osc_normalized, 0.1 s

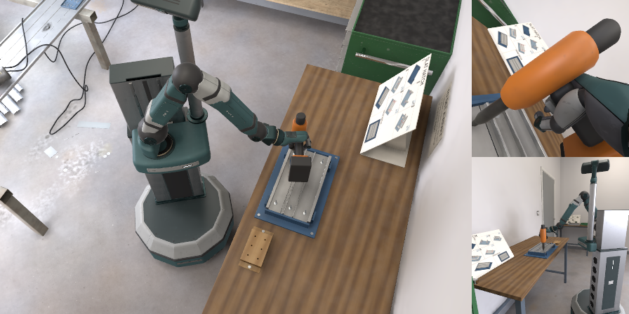R 191 584 162, 25 46 -85, 2 88 48, 0, tips 25 20 118, 20 35 105, 8 25 82. Base. Camera 1026 208 1542, -53 6 -85, 16 99 -3

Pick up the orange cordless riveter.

[0.001, -0.001, -0.019, 0.000, 0.000, 0.000, 1.00, 0.000, 0.014, -0.010, 0.000, 0.000, 0.000, 0.000, 0.000, 0.000, 0.000, 0.000, 0.000]
